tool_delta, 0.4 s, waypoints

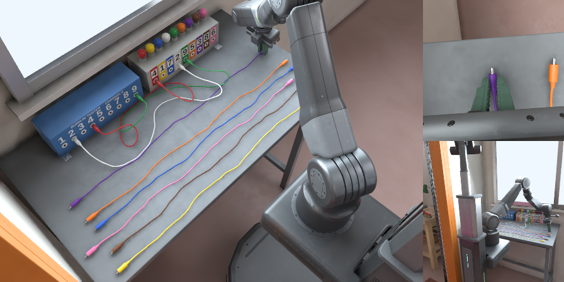R 187 1033 1053, 12 99 12, 72 0 -69, 10. Base. Camera 1847, 0 84 54, 100 0 0

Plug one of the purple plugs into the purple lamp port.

R481478413508500451490 B500500500
